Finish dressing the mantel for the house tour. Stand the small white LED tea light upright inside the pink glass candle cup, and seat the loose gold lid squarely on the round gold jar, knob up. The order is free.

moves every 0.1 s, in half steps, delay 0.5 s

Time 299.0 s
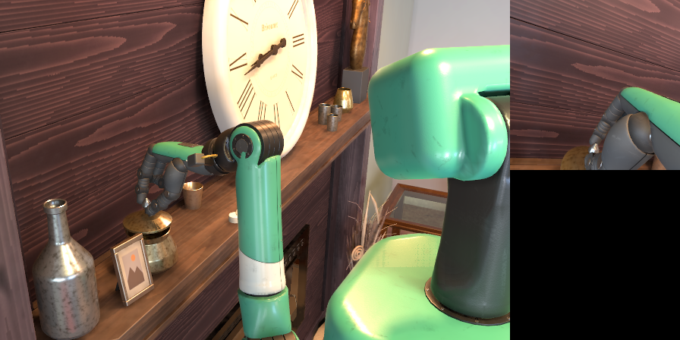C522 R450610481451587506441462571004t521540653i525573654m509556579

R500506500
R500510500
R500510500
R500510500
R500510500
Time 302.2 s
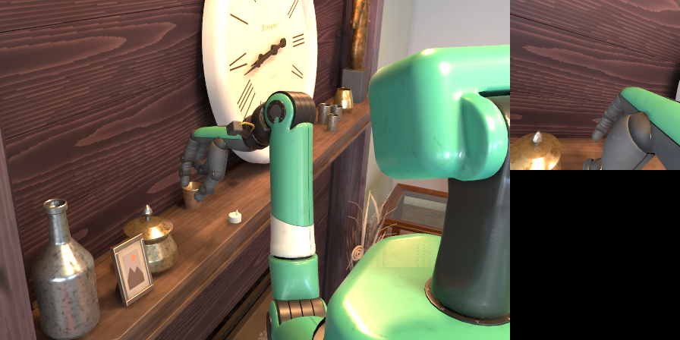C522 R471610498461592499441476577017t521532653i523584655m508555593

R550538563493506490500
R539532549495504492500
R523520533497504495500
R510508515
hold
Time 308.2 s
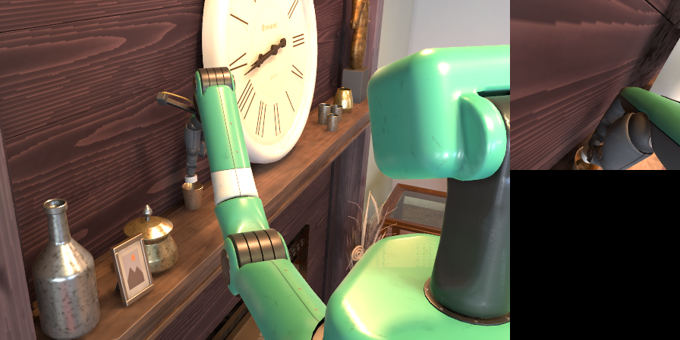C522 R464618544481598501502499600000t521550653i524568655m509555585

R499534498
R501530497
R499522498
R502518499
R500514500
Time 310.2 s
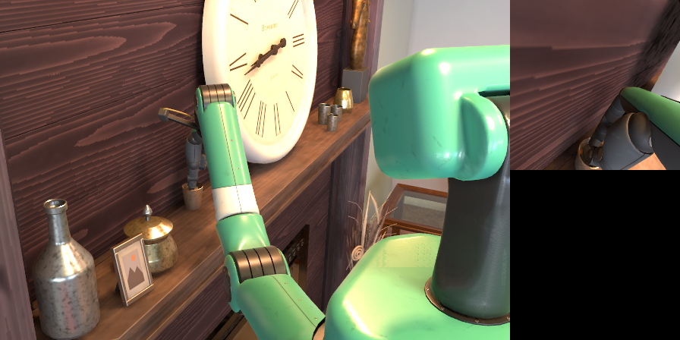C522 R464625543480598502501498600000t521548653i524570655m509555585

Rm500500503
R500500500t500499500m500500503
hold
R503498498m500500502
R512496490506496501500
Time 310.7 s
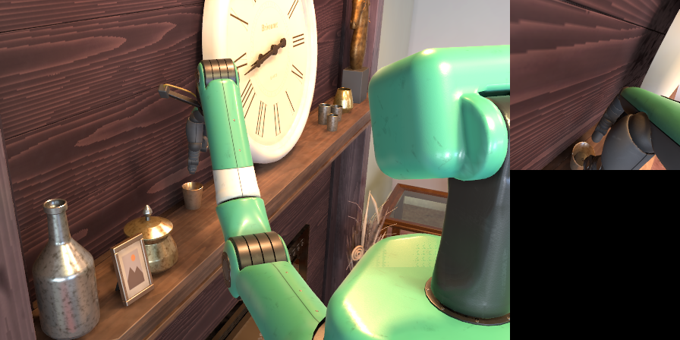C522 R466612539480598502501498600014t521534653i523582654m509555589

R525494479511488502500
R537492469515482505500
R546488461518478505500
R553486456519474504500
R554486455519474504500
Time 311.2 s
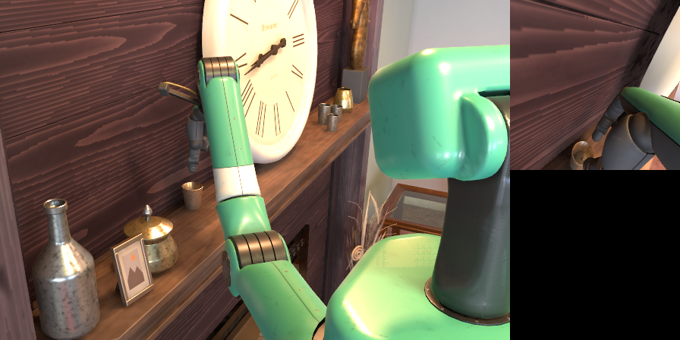C522 R466611538480598502501498600016t521533653i523583654m509554592

R554488458519474504500
R552488459518474505500
R542490466514478503500
R531492475509484503500
R515496486504492502500
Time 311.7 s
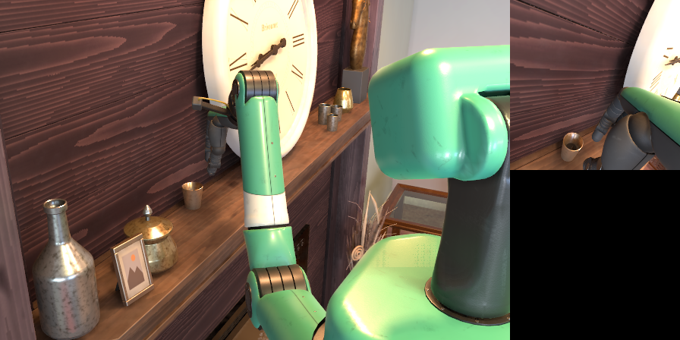C522 R478608529475596515482480596016t521533653i523583654m509554593

hold
hold
hold
hold
R500500500
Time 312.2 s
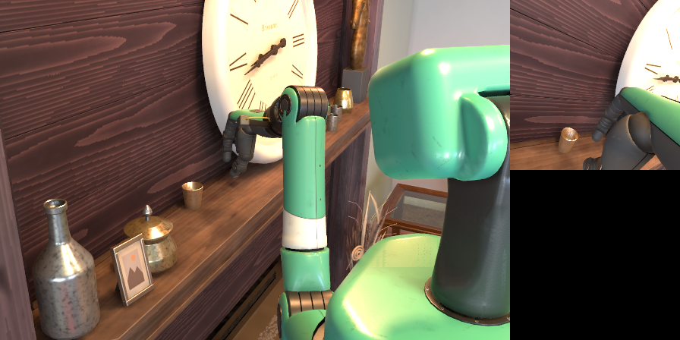C522 R489606520469592524466466588016t521533653i523583654m509554593

hold
hold
hold
hold
hold
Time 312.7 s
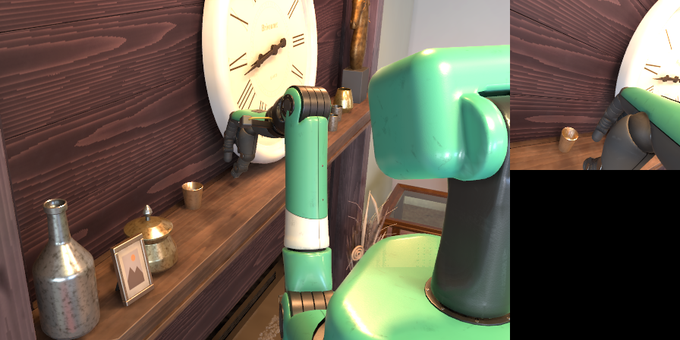C522 R489606520469592523466466588016t521533653i523583654m509554593

hold
hold
hold
hold
hold
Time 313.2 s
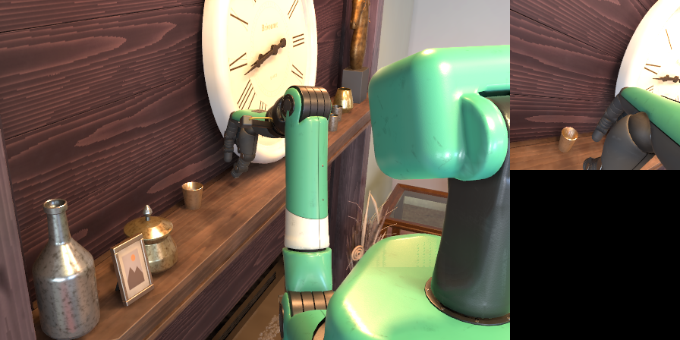C522 R489606520469592523466466588016t521533653i523583654m509554593

done
